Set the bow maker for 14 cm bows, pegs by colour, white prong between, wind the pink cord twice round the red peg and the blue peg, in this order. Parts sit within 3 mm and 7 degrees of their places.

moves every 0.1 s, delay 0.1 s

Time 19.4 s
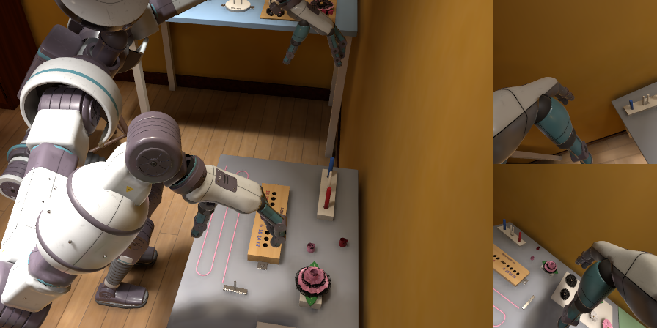C544 R498671384500600500600500497119t521486652i530630654m506630655e394696365 L548674538500600500400500503119t522514652i530370654m506370654e496652648

hold
B500500494
B500500479
B500500461
B500500451
B500500455
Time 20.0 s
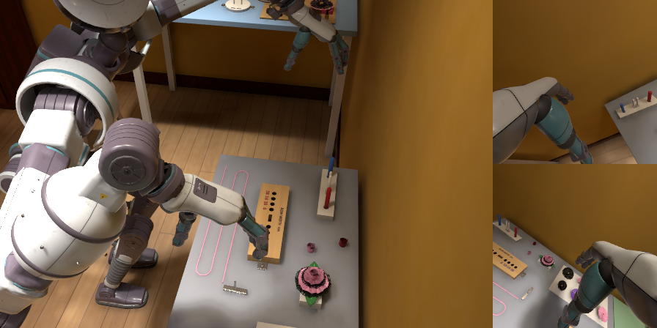C544 R484671373500600500599500488119t521486652i530630654m506630655e379696363 L548674522500600499401500512119t522514652i530370654m506370654e506652636

B500500471
hold
hold
hold
hold
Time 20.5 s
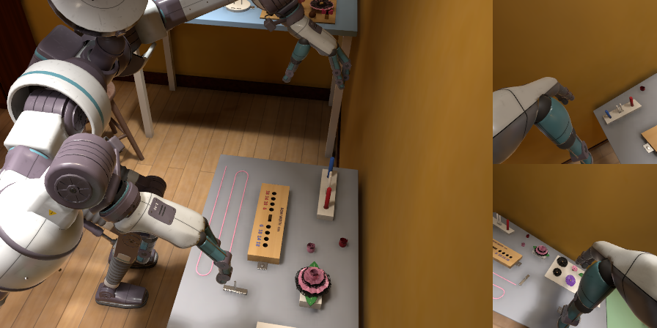C544 R476671368500600500599500483119t521486652i530630654m506630655e370696363 L547674513500600500401500517119t522514652i530370654m506370654e510651629

hold
hold
Li499500500m500508500
Li496500500m500539493
Li494500499m501566467
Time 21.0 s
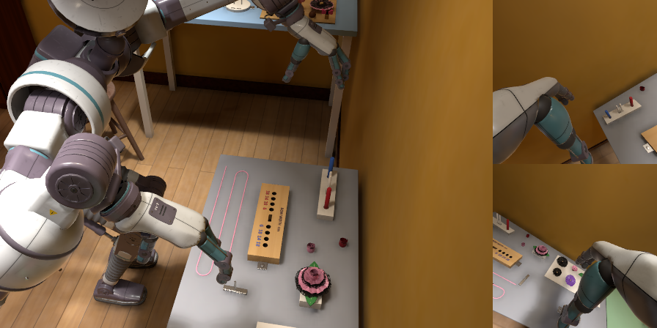C544 R476671367500600500599500483119t521486652i530630654m506630655e370696363 L547674513500600500401500517115t522514652i528371654m506385654e510652629

Li493500499m502560446
Lm505531454
Lm502509477
Lm500503491
Lm500501494
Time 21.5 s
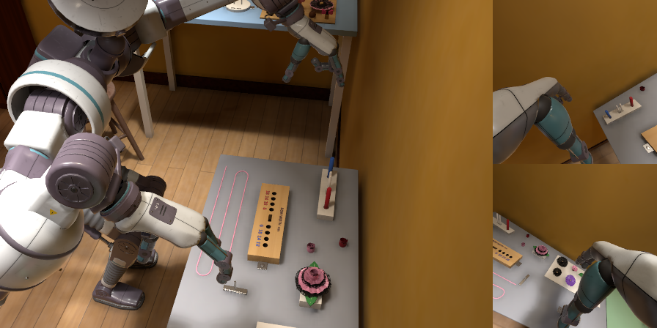C544 R475671367500600500599500483119t521486652i530630654m506630655e370696363 L547674513500600500401500517085t522514652i521370653m509446597e510652629

hold
hold
R493499496 L502506492t500497501i500510502
R485498490 L504512483t500494501i500514502
R474498482 L506522471t500491501i500514501
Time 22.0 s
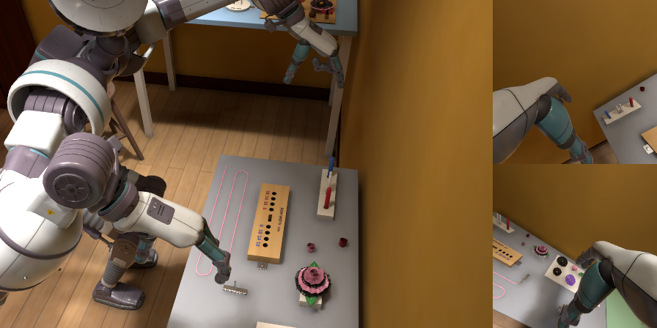C544 R473670366500600500599500483119t521486652i530630654m506630655e370698363 L548676510500600500401500517078t522511653i521380654m509446593e512653626

R466499476 L507527462t500490500i500511500
R460499473500502500500e491517505 L508532457t500490500i500510500e513510464
R458499472500504501500e480509505 L508532455500501500500t500490500i500510496e511509462
R456499473500505501500e473504506 L508532455t500489500i501511491e512511461
R456499473500505501500e472503506 L508532456t500490499i502510486e509514460
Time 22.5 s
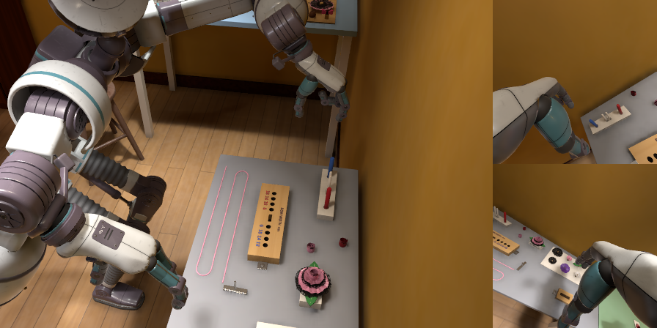C544 R454670353500600501598500479119t521486652i530630654m506630655e364707366 L552691489499600500402499518051t522494653i522399650m509446593e518658608

R459499473500504501500e473502506 L509533456t500490494i503509485e508515460
R463500475500504501500e475500506 L509534456500501499500t501489486i502508490e507515460
R471500481499503501500e479499505 L508533458t502489482i501503496e504514463
R480500487499503501500e484498504 L507531463t501491486i500503499
R490499494e491498502 L506530471t501492493i501504500
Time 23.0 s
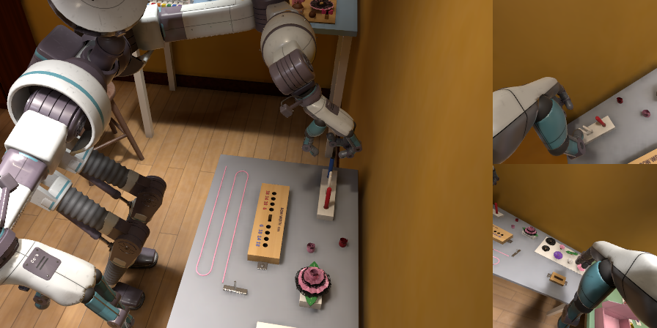C544 R437670342500600500596500473119t521486652i530630654m506630655e352707368 L556707468499600501402499518028t524476635i525410635m509446593e521665589

L505531479t500497498
L503528487
L502523493i500501500
L501513497t500497500
Lt501498500i500502500m500500499
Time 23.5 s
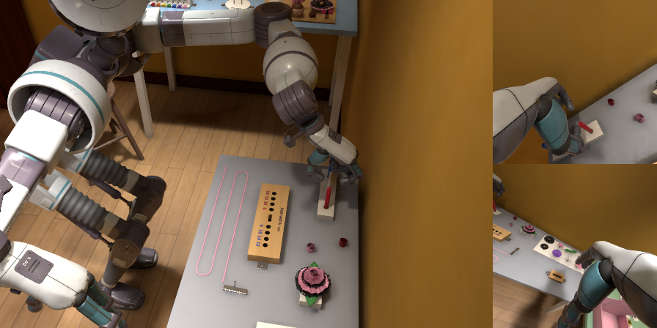C544 R436670341499600500596501472119t521486652i530630654m506630655e352707369 L558720462500600501402500518022t524472633i526414635m509446593e522672582

Lt500499500i499500500m500500499
Li500501500m500499500
Lt500498500i500499500m500500501
hold
Lt500499500
L500500501
hold
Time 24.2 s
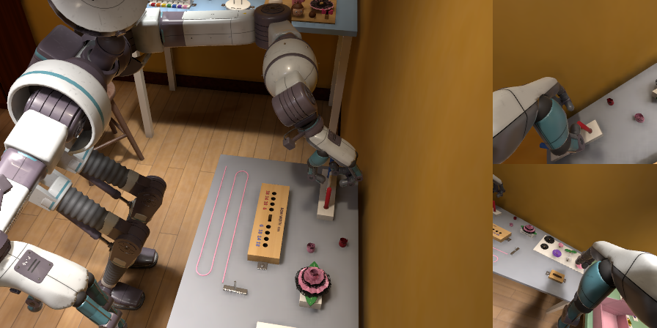C544 R436670341499600500596501472119t521486652i530630654m506630655e352707369 L558719461500600500402500519019t524469633i525414635m509446593e522672583

hold
hold
L499507501t500497500i500503500
L498514501t500499500i500501500m500500499
L498519501t500497499i500503499m500500497
R501500500 L499518500t500498500i500502500m500500499e500507502
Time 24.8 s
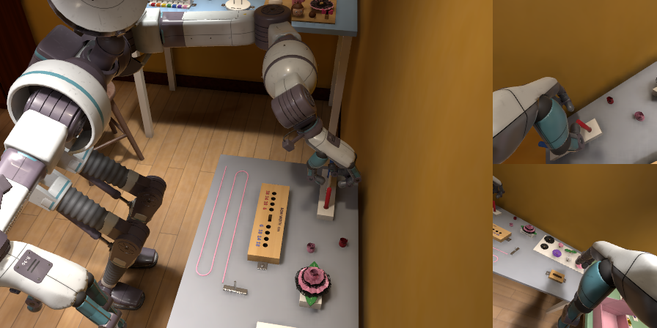C544 R436670341499600500596501472119t521486652i530630654m506630655e352707369 L557723462500600500402500518017t524468633i525416635m509446593e522674583

L500518500t500499500i500501500e500506501
L500515500t500497499i500504499m500500499
L500510500t500499500i500501500m500500501
L500503500t500499500i500502500m500500501
L500500500i500499501
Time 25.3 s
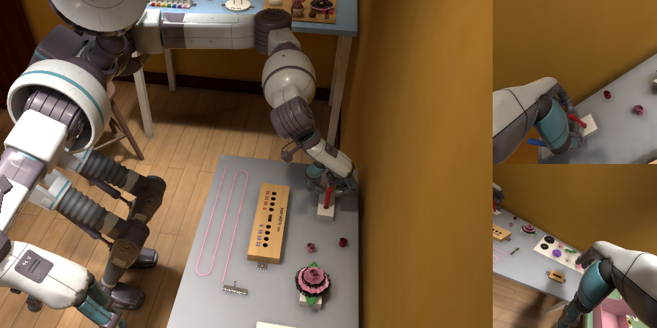C544 R436670341499600500596501472119t521486652i530630654m506630655e352706369 L557730462500600500402500518012t524465633i526419635m509446592e522677583

Lt500500501i500501501
Lt500497501i501504501
Lt500496500i501505500
Lt500496500i501505500
Li500505500
Lt500498500i500505500
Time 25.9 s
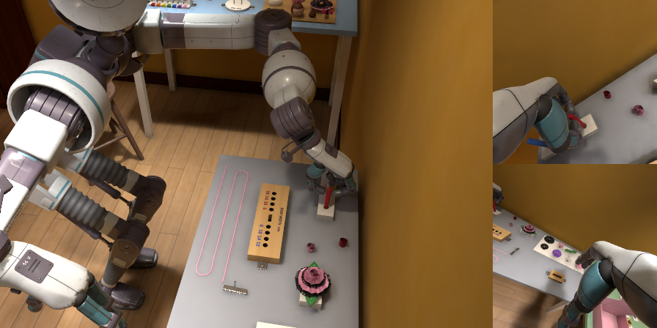C544 R436670341499600500596501472119t521486652i530630654m506630655e352706369 L557730462500600500402500519005t524461633i527425636m509446592e522677583

Lt499497500i500505500
Lt500496500i501505500
Lt500496500i501505500
Lt500499498i500502498
Lt501496497i501504496m500500496
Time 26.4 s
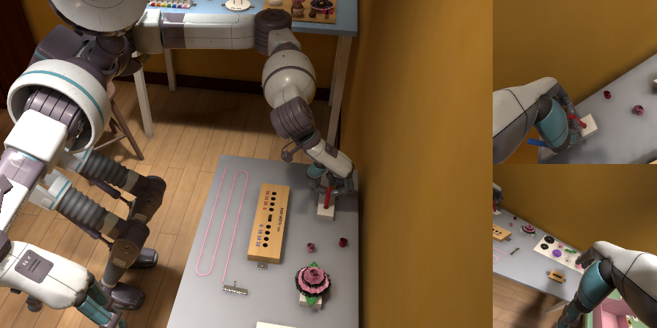C544 R436670341499600500596501472119t521486652i530630654m506630655e352706369 L557730462500600500402500519000t524458634i527430637m509446592e522677583

Lt501493496i501506495
Li501506497m500500496
Li501507497m500500496
Lt501493498m500500496
Lm500500496
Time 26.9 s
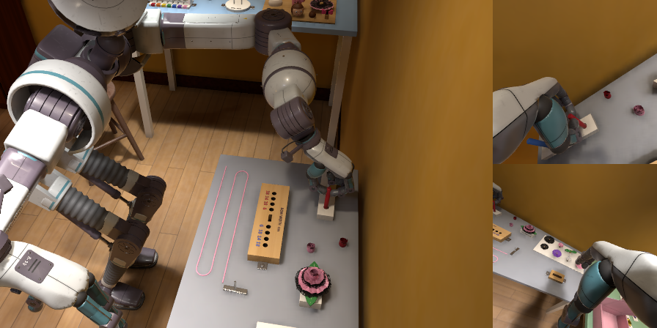C544 R436670341499600500596501472119t521486652i530630654m506630655e352706369 L557730462500600500402500518000t524458632i527431635m509446586e522677583

Lm500500496
hold
L500496500m500500496
L500488500
L500478500
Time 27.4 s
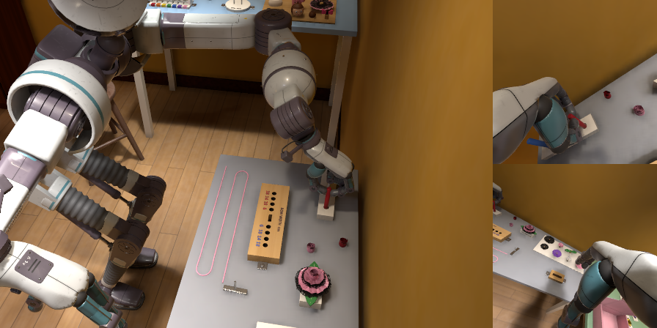C544 R436670341499600500596501472119t521486652i530630654m506630655e352706369 L557729462500600500402500519000t524457633i527430635m509445580e522676583

L499470500m500499499e500484499
L490470502e499481503
L473477505e499484505
L458486508e499490506
L450498510e500498507
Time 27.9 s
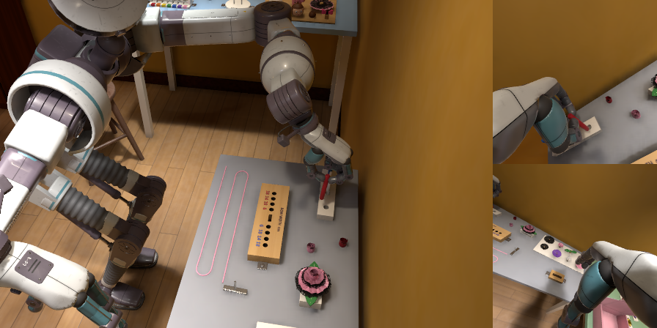C544 R436670341499600500596501472119t521486652i530630654m506630655e352706369 L550716463500600500402500519000t524457633i527431635m509445579e522669585

L450501510500499501500e500500505
L451504509e500500501
L458505508
L469507506
L482506504
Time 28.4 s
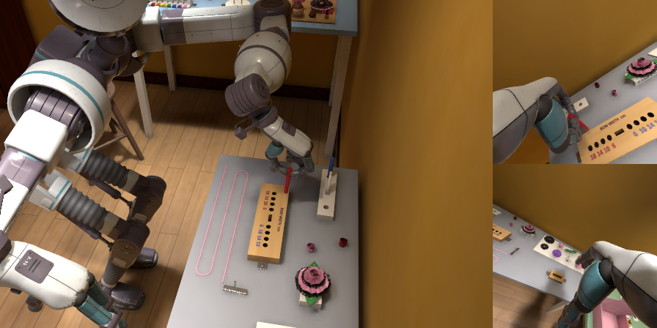C544 R436670341499600500596501472119t521486652i530630654m506630655e352707368 L527717468500600499402501518000t524457633i527431635m509445579e522670587

hold
L498501500
hold
hold
L497504500500500498500
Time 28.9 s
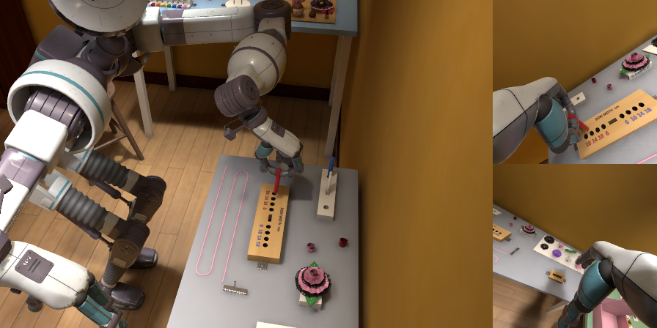C544 R436670341499600500596501472119t521486652i530630654m506630655e352707368 L524718468500600500402500518000t524457633i527431635m509445579e522670587

L493508500500500496500
L492511500500500495500
L495510500500500496500
L498509500
L499507501
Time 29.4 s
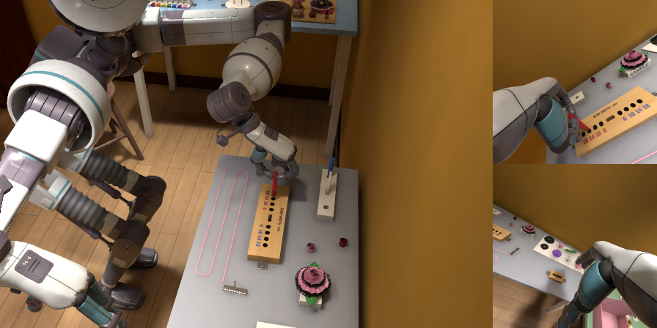C544 R436670341499600500596501472119t521486652i530630654m506630655e352707368 L522722468506600500402506518000t524457633i527431635m509445579e522672585

L500507501e500500501
L500506500
L500506500
L500505500
L500503500
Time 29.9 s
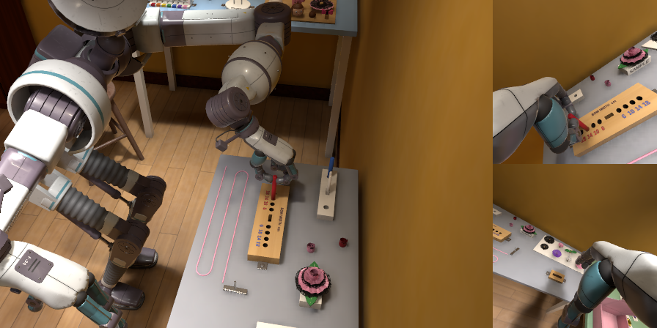C544 R436670341499600500596501472119t521486652i530630654m506630655e352707368 L521726468506600500402506518000t524457633i527431635m509445579e522673586

L500501500
hold
hold
L500504500
L500509500
L500511500
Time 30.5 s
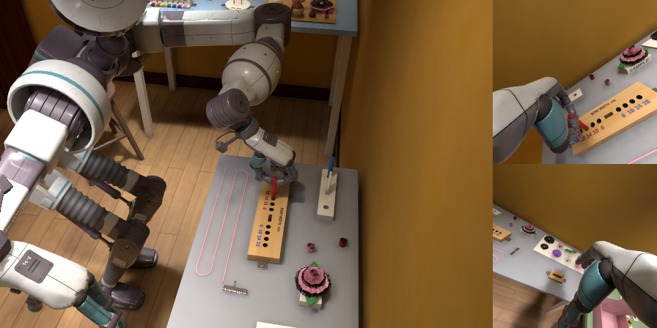C544 R436670341499600500596501472119t521486652i530630654m506630655e352706368 L521727468506600500402506518000t524457633i527431635m509445579e522674586

L500509500t501495498i501506497
L500505500t500498499i500502499
L500502500t500501500i500499500
hold
Lt500501500i500499500
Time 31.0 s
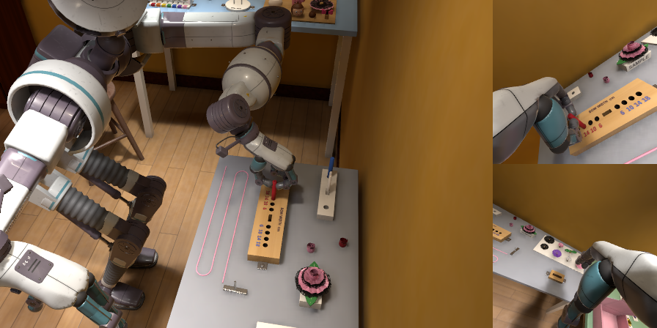C544 R436670341499600500596501472119t521486652i530630654m506630655e352706368 L521730468506600500402506518001t524458633i527429636m509445579e522676586

Lt500501500i500499500
Lt500503500i499497500
Lt500506500i499492499m500501504
Lt500505500m500501508
Lt500502500m500502509
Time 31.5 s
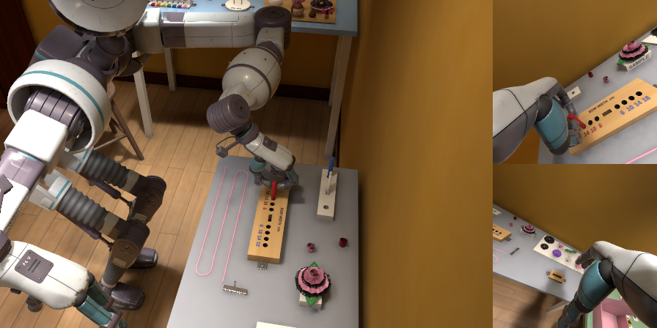C544 R436670341499600500596501472119t521486652i530630654m506630655e352706368 L522730468506600500402506518008t524463633i526423635m509445581e522676586

L500498500i500498500m500500508
L500490500t500504501i499495501m500500506
L500479500t500506501i499494501m500499504e500487501
L500469500i499495500e499480500
L501464500e499479501
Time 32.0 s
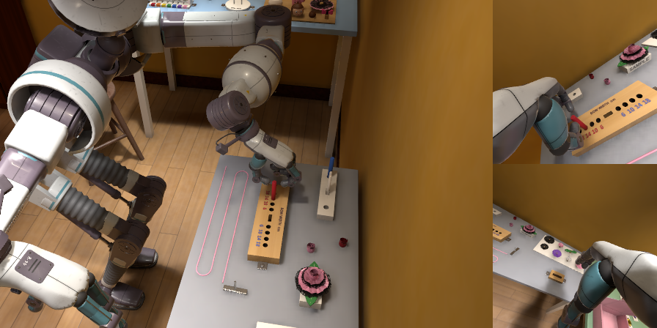C544 R436670341499600500596501472119t521486652i530630654m506630655e352707368 L522725469506600500402506518017t524468634i525416636m509446592e522672586

L507464503e498479504
L516471509
L532482518500500501500
L544495525500500502500
L552501529500500503500e498506538
